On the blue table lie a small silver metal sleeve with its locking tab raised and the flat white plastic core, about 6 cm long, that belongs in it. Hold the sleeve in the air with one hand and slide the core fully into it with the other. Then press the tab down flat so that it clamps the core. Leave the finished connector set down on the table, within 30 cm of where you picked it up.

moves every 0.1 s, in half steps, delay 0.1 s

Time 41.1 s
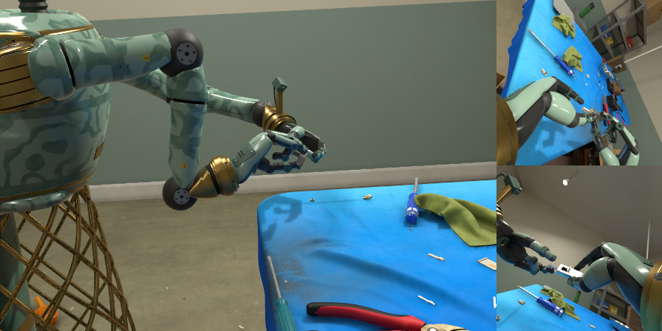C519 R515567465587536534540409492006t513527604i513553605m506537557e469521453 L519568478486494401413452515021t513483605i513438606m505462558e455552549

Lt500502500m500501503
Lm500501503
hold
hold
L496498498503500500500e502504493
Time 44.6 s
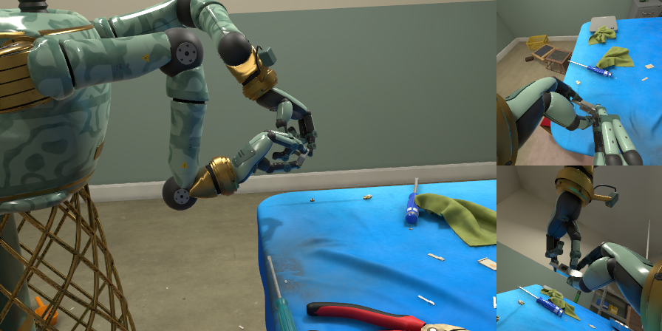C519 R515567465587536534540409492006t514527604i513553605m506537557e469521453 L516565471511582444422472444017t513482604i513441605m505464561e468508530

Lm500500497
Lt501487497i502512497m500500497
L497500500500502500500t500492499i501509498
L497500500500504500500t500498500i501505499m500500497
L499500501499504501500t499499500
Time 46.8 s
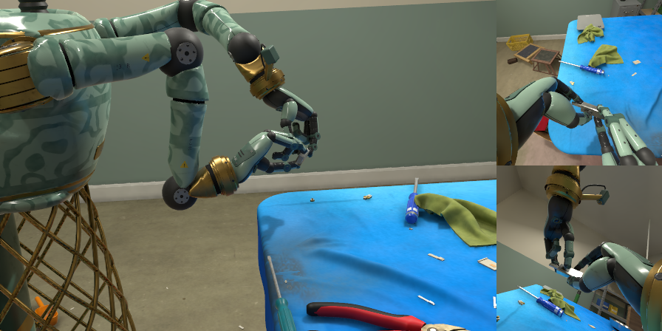C519 R515567465587536534540409492006t514527604i513553605m506537557e469521453 L517566472501579439416468457009t513476604i513445605m505463554e468510535

L496500501
hold
hold
Lt499496499i501504499
Lt499499500i500501500
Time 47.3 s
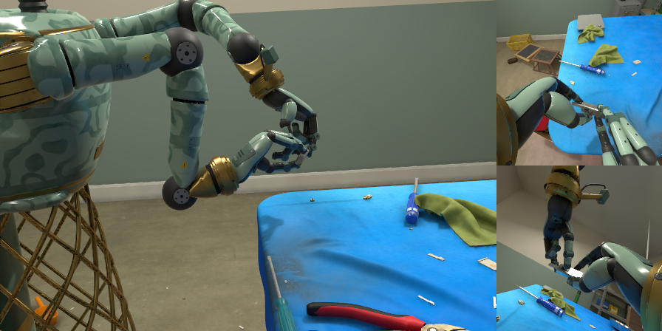C519 R515567465587536534540409492006t514527604i513553605m506537557e469521453 L517566473501579439416468457009t514476604i513445605m505463554e468510535

Lt500501500i500499500
Lt500502500i500498500
Li500498500
hold
hold
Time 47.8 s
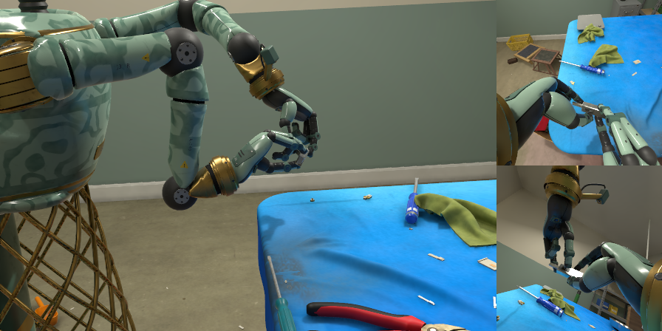C519 R515567465587536534540409492006t514527604i513553605m506537557e469521453 L517566473501579439416468457013t514479604i513443605m505463554e468510535

L497500500499502499500
L497500500497504500500
L500502500494508502500
L500502500488516505500
L501502501485522508500
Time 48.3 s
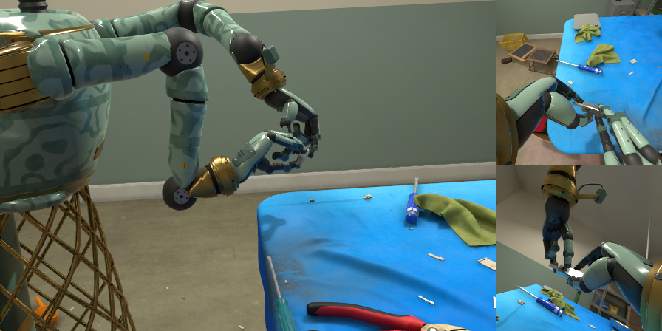C519 R515567465587536534540409492006t513527604i513553605m506537557e469521453 L517566472495576435413464465013t514479604i513443605m505463554e467512538

L503504500484526506500
L501502499484528503500
L500502497484530503500
L502502496486530502500
L500502497486530502500
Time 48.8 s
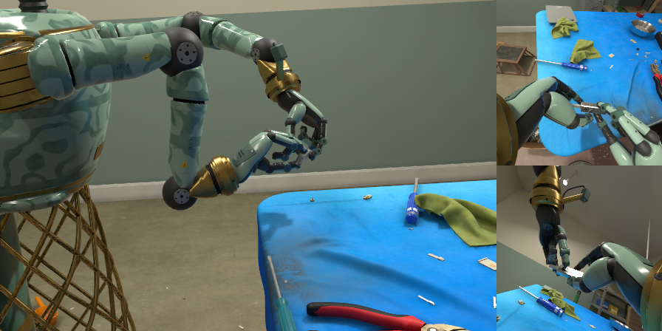C519 R515567465587536534540409493006t513527604i513553605m506537557e469521453 L518566472473565429410457494013t514479604i513443605m505463554e468521540

L497502497489524502500
L497500497492516500500
L497500497496508498500
hold
hold
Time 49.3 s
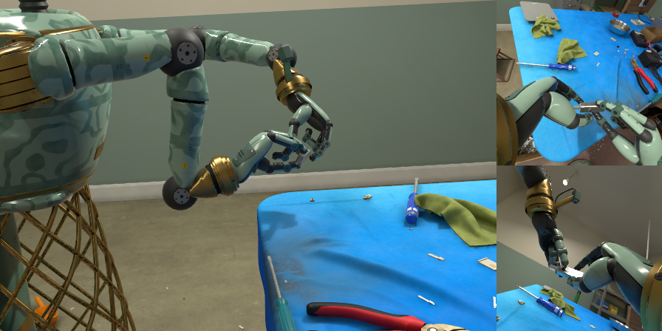C519 R515567465587536534540409492006t513527604i513553605m506537557e469521453 L518566472463560429411456509013t514479604i513443605m505463554e468526539

Lt499498500i500502500m500501509
Lt499496500i500503500
Lt500489498i501509498m500500504
Lt501483495i502515495m500500498
Lt502482494i503516494
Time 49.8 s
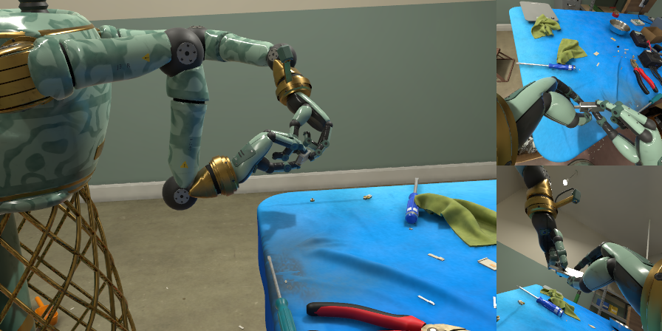C519 R515567465587536534540409492006t513527604i513553605m506537557e469521453 L518566472463560429410456509003t512472603i514449604m505464560e468526539

L496500498500502500500t502488496i502510497m500500497
Lt502492498i501506499m500500497
L499500499500502500500
L499500499499504501500t501491498i500508498m500500497
L497500497i501509497
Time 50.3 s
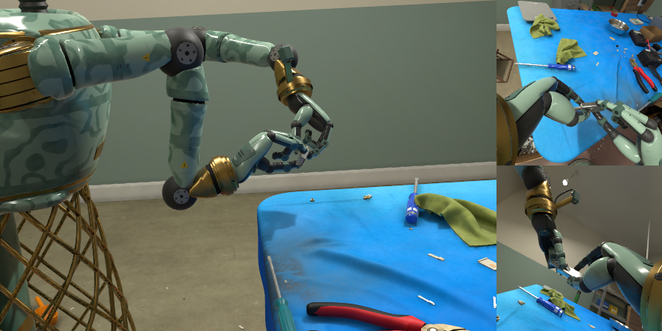C519 R515567465587536534540409492006t513527604i513553605m506537557e469521453 L518567472461559429411456512001t512470603i514451604m505464555e468527538

L497500497499502499500t502490497
hold
Lt502489497i501509497m500499499
L496498498
hold
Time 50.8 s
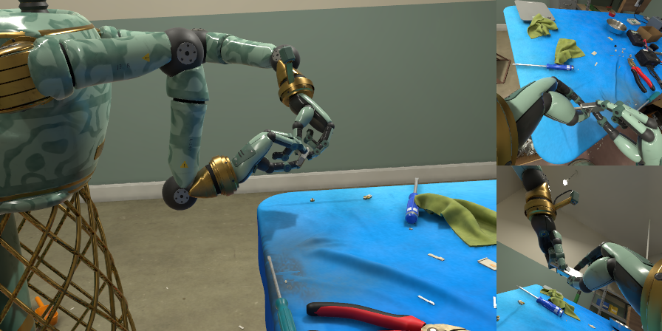C519 R515567465587536534540409492006t513527604i513553605m506537557e469521453 L518567472461559429411456513000t512470604i514451604m505463554e468527538

hold
hold
Lt501495498i501505498
L497500500t500501500i500501500
L497500503i500499500
hold
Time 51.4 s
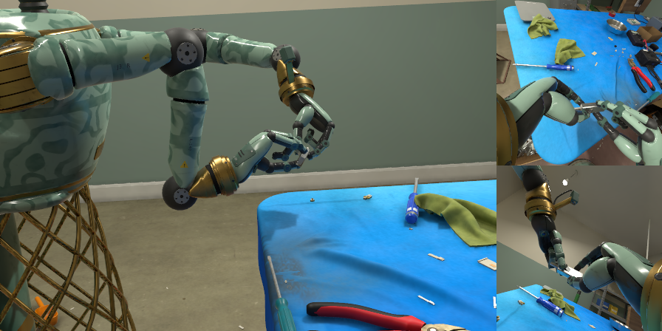C519 R515567465587536534540409492006t513527604i513553605m506537557e469521453 L518567472461559429411456513002t512471604i513450604m505463553e468527538

L497500503
L497498503
L497498503504498502500t501511500i500490500m500500502
L496498501510496502500t501515500i500485501m500501504
L496496498515492502500t501512500i500489501m500500505
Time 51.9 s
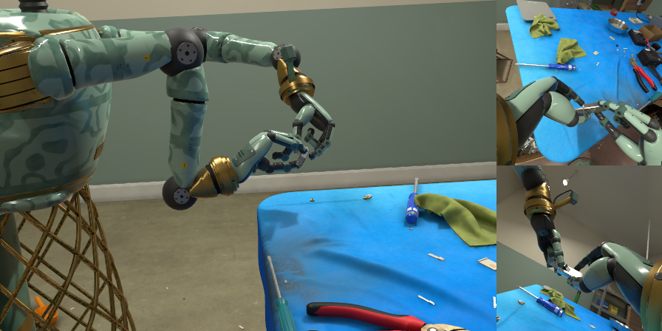C519 R515567465587536534540409492006t513527604i513553605m506537557e469521453 L519567473462561431411455510014t512479604i513441605m505463555e468526538

L496494498518488502500t500505500i499497500m500500505
L493494498517484501500m500500505e502484493
L489496499517478498500
L489494499517474495500
L487494498516472494500m500500501
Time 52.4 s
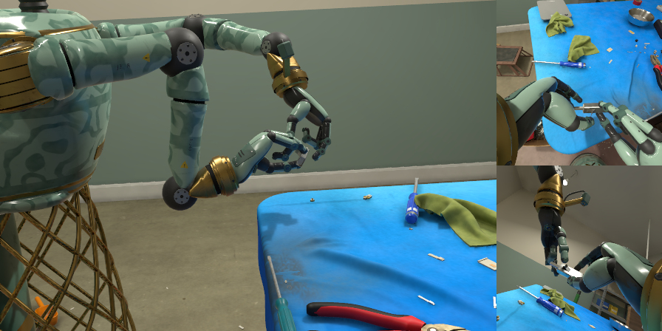C519 R515567465587536534540409492006t513527604i513553605m506537557e469521453 L518566473474572436411456487021t513484604i512438605m505463562e468518538

L488496495514470495500
L489498494516470497500
L492498494517470495500
L493498493516470494500
L493500493512476495500
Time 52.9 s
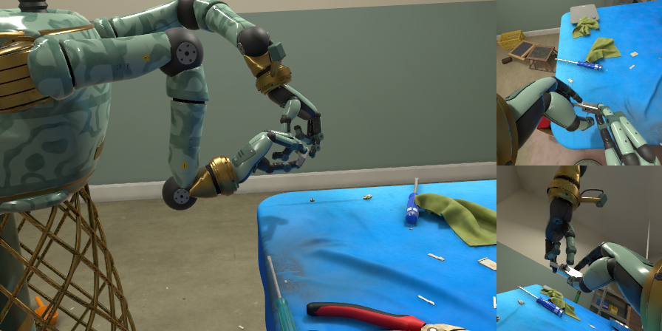C519 R515567465587536534540409492006t513527604i513553605m506537557e469521453 L517565472495582443417465456021t513484604i512438605m505464562e468508532

L495500494509484498500
L497500497504492499500
hold
hold
hold
L496500501496496498500t500499500
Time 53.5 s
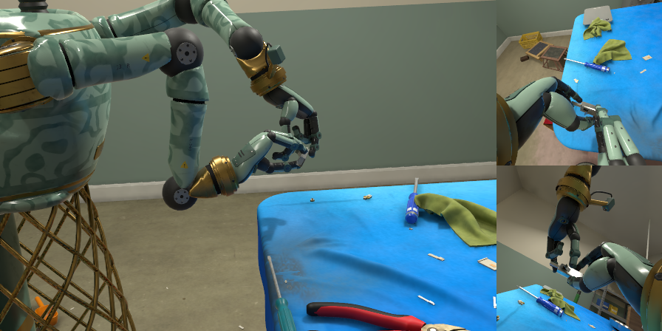C519 R515567465587536534540409492006t513527604i513553605m506537557e469521453 L517565472500584446420468449021t513484604i512438605m505464562e468506528

L496502501495494497500t501494500i501505500m500500499
Lt500497500i500502500m500500501
Lt500490500i500509500m500500501
Lt500495499i500504499m499500500
Lt501487497i502513497m500500498
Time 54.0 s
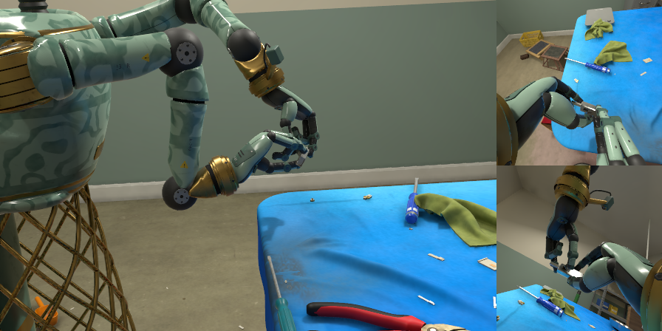C519 R515567465587536534540409492006t513527604i513553605m506537557e469521453 L517566472503583444421467448010t513476604i513444605m505464562e468506529

Lt500501500i500499500m500499500
Lt500494499i501506499m500500499
Lt501487496i502514496m500500498
Lt502481493i503520493
Lm500500497
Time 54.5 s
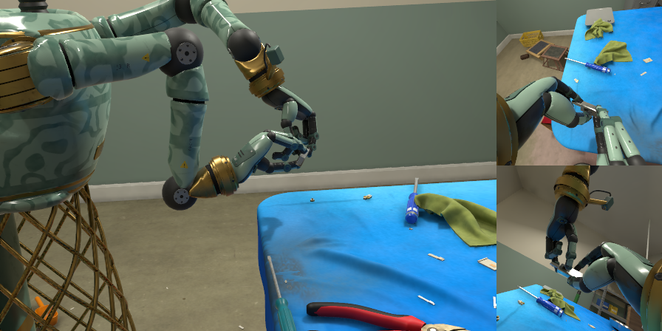C519 R515567465587536534540409492006t513527604i513553605m506537557e469521453 L517566472503583444421467448004t514472603i514447604m505463560e468506529

Lt501484494i502518493m500500497
hold
L497500500499502499500t501492498i502510497m500500497
L499500501497504500500t501497499i501505499
Lm500500498
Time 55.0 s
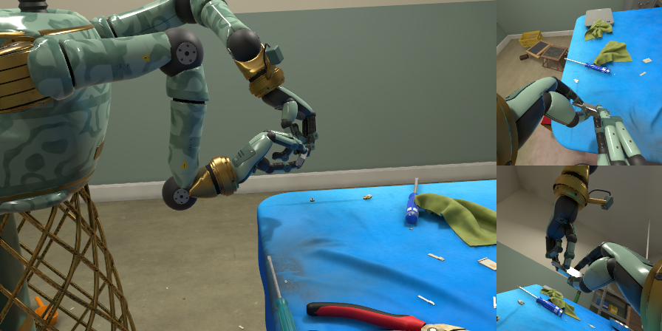C519 R515567464587536534540409492006t513527604i513553605m506537557e469521453 L517566472503582444421467449002t513471603i513449604m505463556e468506529

L497500500499502501500m500500498
L497500500499504501500t501494499i501507498
L497500500497504500500m500499498
L497500500499504499500
L499500501500504500500
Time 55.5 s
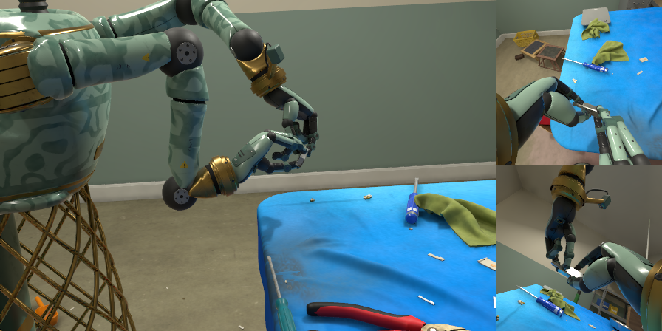C519 R515567465587536534540409492006t513527604i513553605m506537557e469521453 L517566472500581442419466452003t513472604i513449604m505462553e468507531

L499500501499502501500
hold
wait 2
Lt500496499i500503499
Lt500499500i500501500
Lt500502500i500498500
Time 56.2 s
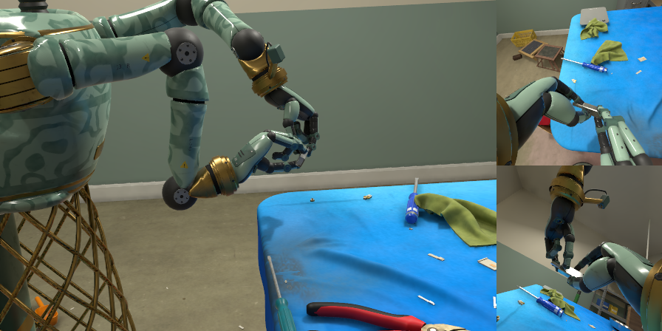C519 R515567465587536534540409492006t513527604i513553605m506537557e469521453 L517566472499581441419465453004t513472604i513449605m505462553e468507531

Lt500503500i500497500
hold
Lt500503500
Lt500503500i500498500m500501504
Lt500503500m500502506
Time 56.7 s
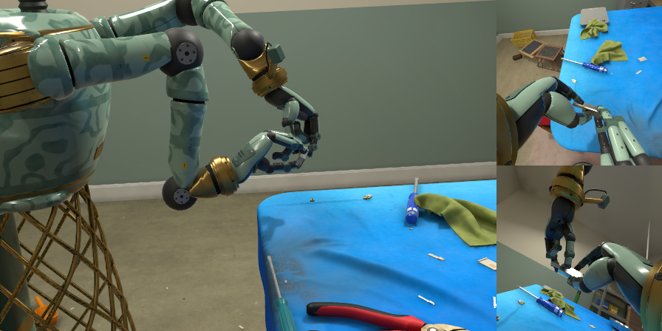C519 R515567465587536534540409492006t513527604i513553605m506537557e469521453 L517566472499581441419465453010t513476604i513445605m505463553e468507531

L497500500500502500500i500498501m500501506
L499500499499504499500m500500505
L499500499497510500500i500499501m500499504
L499500499494522500500t500501501m500500502
L500500497490530501500m500500502
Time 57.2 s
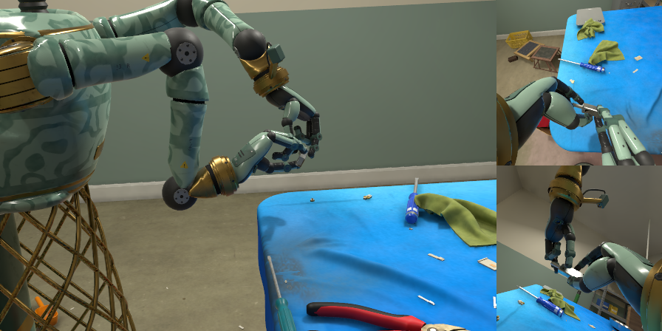C519 R515567465587536534540409492006t513527604i513553605m506537557e469521453 L517566472493580440415464462013t513478604i513443606m505464561e468509533

L501502499487532504500
L501502499486534505500e503548519
L500502497484534506500
L499502499486530505500
L499502499489524502500
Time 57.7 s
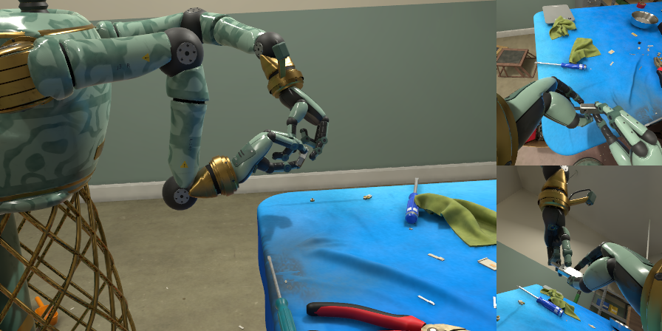C519 R515567465587536534540409492006t513527604i513553605m506537557e469521453 L518566471471570435410457494013t513479605i513443606m505464562e468519537

L496500498493514501500
hold
L496500498500502500500
hold
L497500500500500500500t500496499i500504499
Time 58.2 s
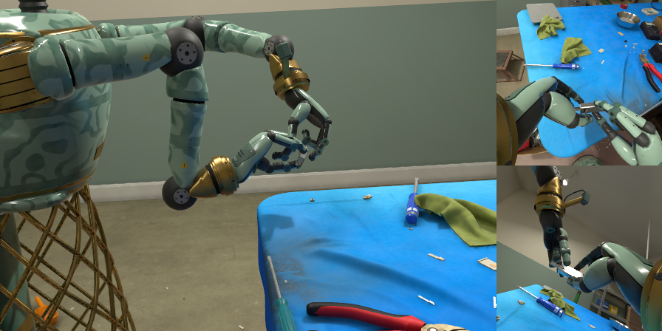C519 R515567465587536534540409492006t513527604i513553605m506537557e469521453 L518566471466568435410456502013t513479605i513443606m505464562e469521537

Lt501489497i501511497m500500498
Lt500494500i500506500m500499500
L497500497500502500500
Lt499500500i500501500m500500501
L497500497499504501500t501491497i502509496m500500498
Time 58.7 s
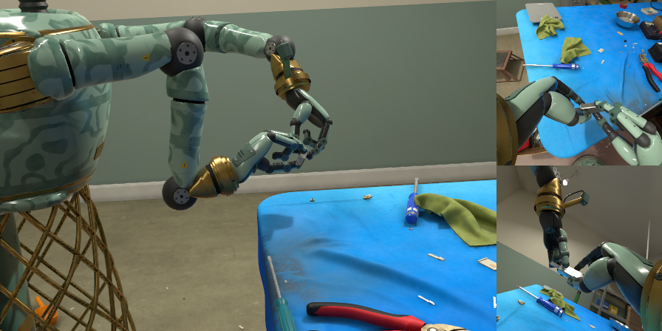C519 R515567465587536534540409492006t513527604i513553605m506537557e469521453 L518566471465568435410456503005t513473605i513449606m505463562e469521537

L499500499t502484493i503516492
Lt502483493i502516493m500500497
L497500500499500499500t501485495i501514495m500500497
Lt500492498i500508498
Lt500494498i501506498m500500497
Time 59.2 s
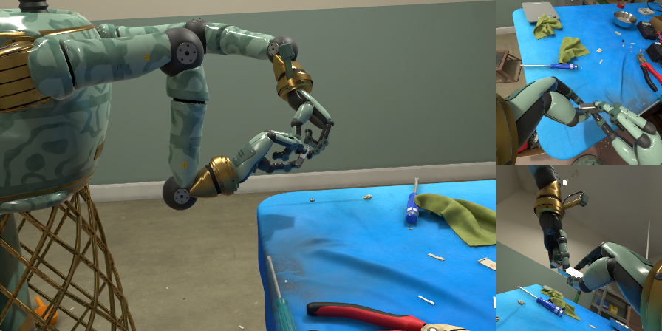C519 R515567465587536534540409492006t514527604i513553605m506537557e469521453 L518566471464567435410456505002t513471604i513451604m506463558e469522536

Lt500494498
Lm500500497
hold
hold
Lt501490497i502509497m500500498
Lt501489497i502510497
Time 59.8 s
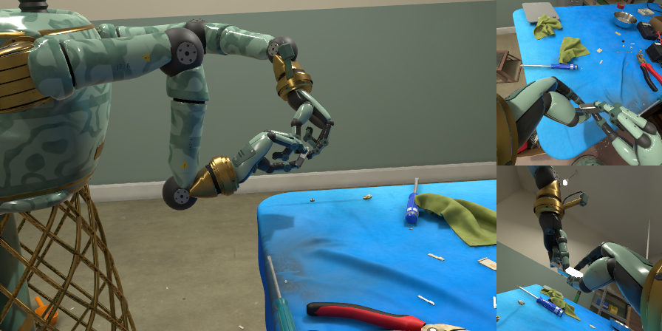C519 R515567465587536534540409492006t514527604i513553605m506537557e469521453 L518566471464567435410456505002t513472604i514451604m506463554e469522536

Li502511496m500499498
hold
hold
Lt501488496i501512496
hold
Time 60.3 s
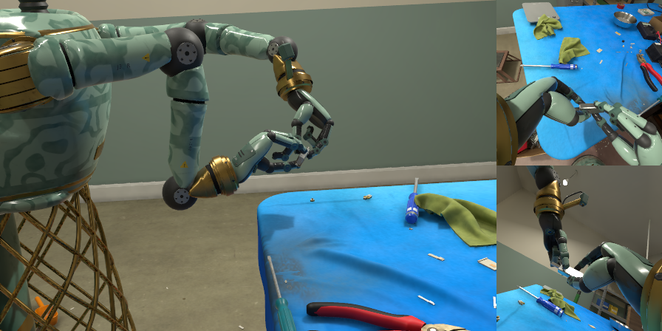C519 R515567465587536534540409492006t514527604i513553605m506537557e469521453 L518566471464567435410456505002t513471604i514451604m506462552e469522536

hold
Lt500494498i501506498
Lt501500500i501500500
Lt500502500i500498500
Lt500503500i500497500
Lt500503500i500497500
Lt500506500i500494500m500500502
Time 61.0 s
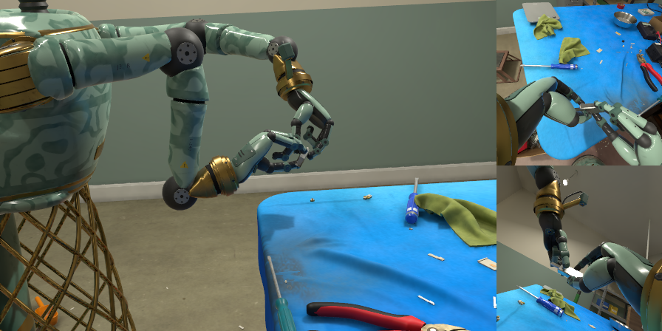C519 R515567465587536534540409492006t514527604i513553605m506537557e469521453 L518566471464567435410456505006t513474604i514448605m506462552e469522536

Li500494500m500501506
Lt499504500i499495500m500502506
Lm500501506
Lt499502500m500500504
Lm500500503
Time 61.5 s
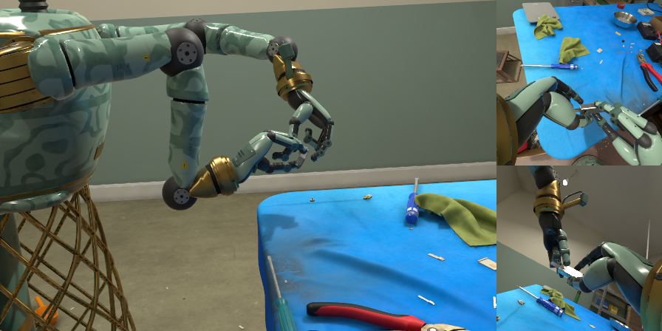C519 R515567465587536534540409492006t513527604i513553605m506537557e469521453 L518566471464567435410456505015t513480604i513441605m506464560e469522536

hold
hold
L497496503
L501490510
L506482519m499500501
L510478529
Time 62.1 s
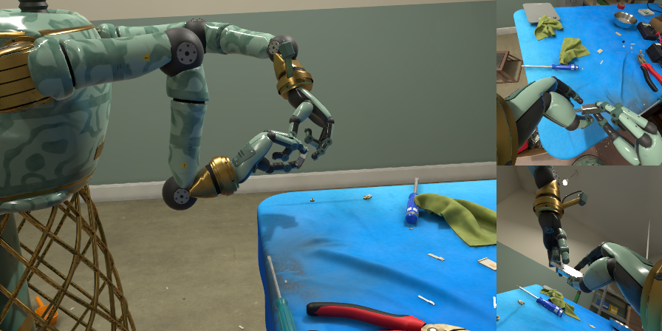C519 R515567465587536534540409492006t513527604i513553605m506537557e469521453 L519565473464567435410456505016t512481604i513441605m506464562e469521537

L515478541
L516480548
L515482553
L513486547
L509490535
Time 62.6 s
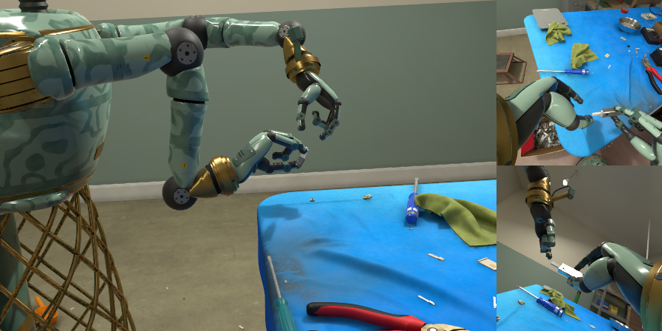C519 R515567465587536534540409492006t513527604i513553605m506537557e469521453 L524559485464566435410456505016t512481604i513441605m505464562e468520540

L503494519
L498496507
hold
hold
hold
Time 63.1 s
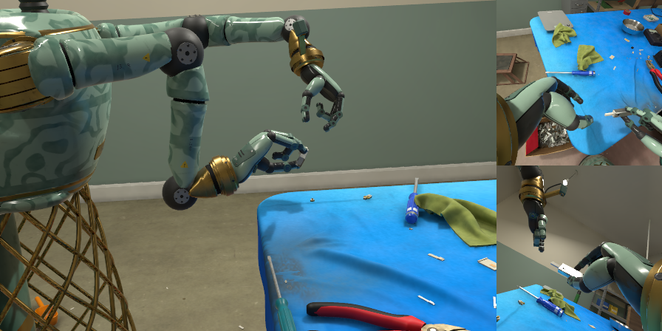C519 R515567465587536534540409492006t513527604i513553605m506537557e469521453 L526558489464566435410456505016t512481604i513441605m505464562e468520540

hold
L495500497
L493500495
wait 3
L492502488500502500500t500497500i500502500
L487506477499504501500t501487497i501512497m500500498
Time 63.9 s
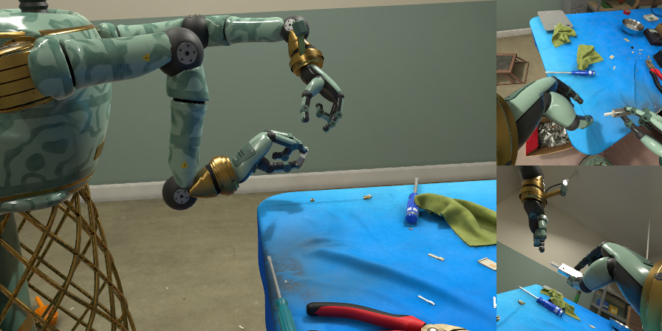C519 R515567465587536534540409493006t513527604i513553605m506537557e469521453 L525558489464567435410456505016t512481604i513441605m505464562e468520540

L482512462499504501500t501496500i501504500m500499500
L479514452497504500500t501485496i502514496m500499498e508520485
L476516449497506500500t499506502i499494502m500500501e505520482
L477516451497504500500
L480518459
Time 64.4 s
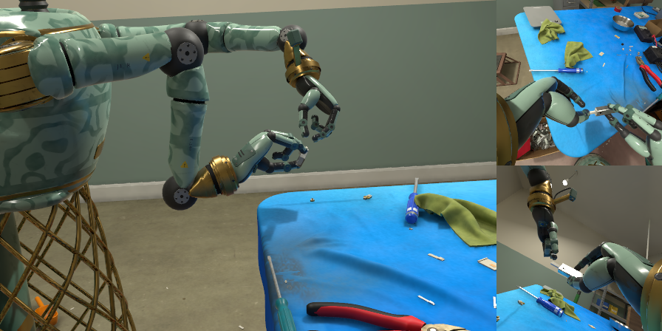C519 R515567465587536534540409492006t513527604i513553605m506537557e469521453 L521562478460565435411455510004t513473603i514448604m505463561e469523537

L481518469499502501500
L484516479t501501500i500499500
L488512487
hold
hold
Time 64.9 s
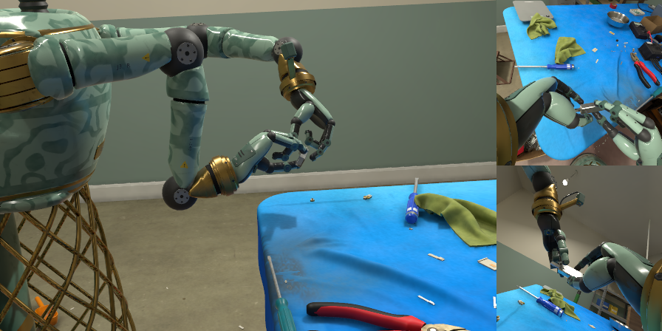C519 R515567465587536534540409492006t513527604i513553605m506537557e469521453 L518566471459564435412455511013t513479605i513442606m505464562e469524535

hold
Lt500496499i500504499
Lt501485496i502515496m500500498
Lt500495499i500505499m500499500
Lt501486496i502513496m500500499
Lt503476490i504522489m500500497
Lt503474488i504525487
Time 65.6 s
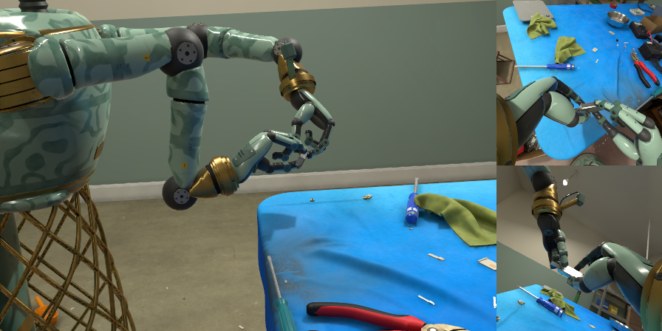C519 R515567465587536534540409492006t513527604i513553605m506537557e469521453 L518566471459564435412455511000t512470603i514452604m505464560e469524536

Li504523488
Lt504477489i504522489m500500497
L497500497499502499500t504478490
Lm500500497
L496500498500502500500t505477489i504523488
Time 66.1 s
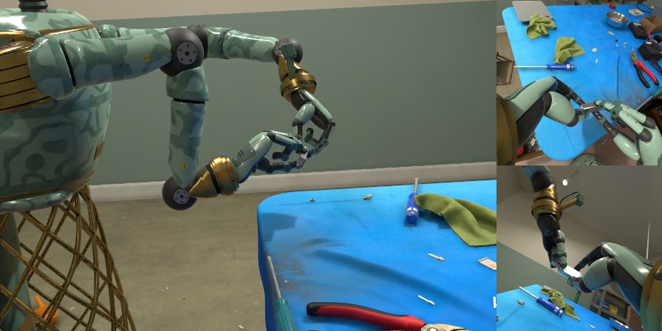C519 R515567465587536534540409492006t513527604i513553605m506537557e469521453 L518566471459564435411455512000t512469603i514452604m505463556e469524535

L496500498m500500498
hold
hold
Lm500499499
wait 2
Lt503488495i502512495
Lt499500500i500501500m500501500
Lt500501500i500499500
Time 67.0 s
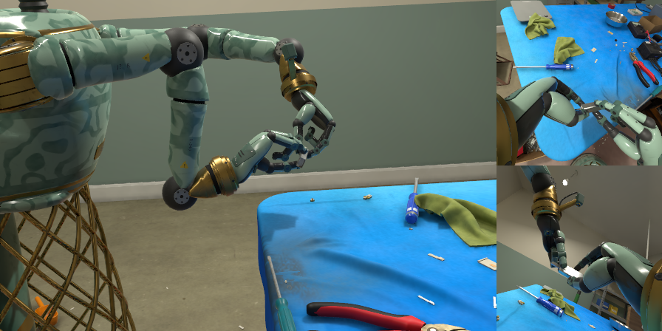C519 R515567465587536534540409492006t513527604i513553605m506537557e469521453 L518566471458564435412455513000t512470603i514451604m505462553e469525535

Lt500502500i500497500
L496500498t501503500i500497500
Lt501508500i500493500m500500502
Lt501510501i499493501m500500504
Lt501507501m500501506
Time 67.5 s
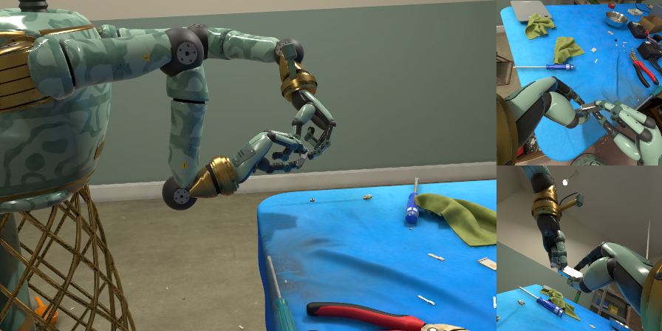C519 R515567465587536534540409492006t513527604i513553605m506537557e469521453 L518566471458564435412455513009t512476603i514445604m505463554e469525535

Lm500500505
Li500499500m500500502
Lm500500502
Lm500500502
L497498500
L497496503m500499502
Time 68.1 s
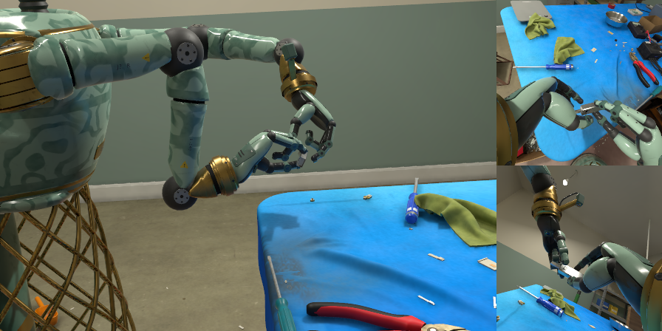C519 R515567465587536534540409492006t513527604i513553605m506537557e469521453 L518566471458564435412455513016t512481604i513441605m505464561e469525535

L500492508
L507484517
L514478531
L513478542
L513480550
